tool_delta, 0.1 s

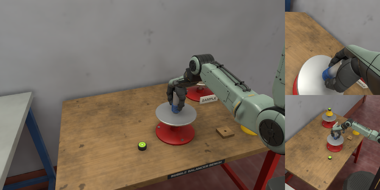R 135 506 771, 0 100 -1, -37 1 93, 36, tips 20 28 148, 30 82 150, 8 82 150, -13 51 67. Base. Camera 669, -2 51 86, 100 4 0

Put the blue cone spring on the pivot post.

R500500509500500500485t501512497i499494499m500494498r500500500 B500500500
